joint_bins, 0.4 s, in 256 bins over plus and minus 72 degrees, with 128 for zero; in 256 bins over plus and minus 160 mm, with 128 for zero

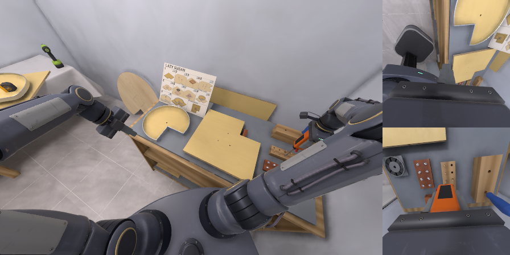R joints 74 15 12 84 -13 63 -107, 232 -632 200, 1 0 -100, 74 -67 1, 42. L joints -11 11 -7 101 7 67 42, 415 148 290, 1 -42 -91, 64 -69 33, 0. Torso joints 553. Base. Head -14 52. Camera 44 -19 739, 60 -15 -79, -24 -97 0

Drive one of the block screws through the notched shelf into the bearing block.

128 128 128 128 128 128 127 75 128 128 128 128 128 128 128 0 128 128 128 128 128 128
